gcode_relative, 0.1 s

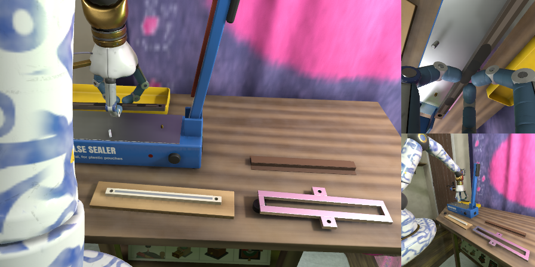R 504 94 104, 1 0 -100, 99 15 1, 13, tips 0 -18 132, 9 8 130, -10 8 130. Base. Camera -34 -162 527, 75 12 -65, 18 -98 3

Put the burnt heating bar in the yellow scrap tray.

G91 G1 X21.3 Y9.2 Z-4.2 A-0.4 B-0.3 C0.5 S0.5
